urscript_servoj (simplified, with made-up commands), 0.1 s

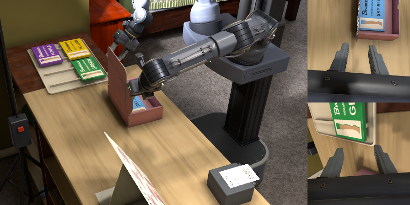R joints 31 53 33 120 43 -47 20, 518 -198 819, 63 -3 -78, -78 4 -63, 52. L joints 26 62 34 43 -13 85 -100, 626 243 939, -6 -60 -80, -100 9 0, 34. Torso joints 514. Base. Camera 1226 1353 1870, -41 -68 -61, -87 49 4
right: servoj([0.5346, 0.9210, 0.5837, 2.1017, 0.7427, -0.8174, 0.3568])
right: rq_move(134)
left: servoj([0.4482, 1.0772, 0.5847, 0.7545, -0.2203, 1.4908, -1.7418])
left: rq_move(177)
set_torso([0.514])
set_base([0.000, 0.000, 0.0000])

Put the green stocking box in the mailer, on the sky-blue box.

right: servoj([0.6632, 0.9254, 0.5874, 2.1397, 0.5171, -0.8306, 0.4345])
right: rq_move(141)
left: servoj([0.4477, 1.0777, 0.5845, 0.7525, -0.2204, 1.4920, -1.7419])
set_base([0.000, 0.000, -0.0001])
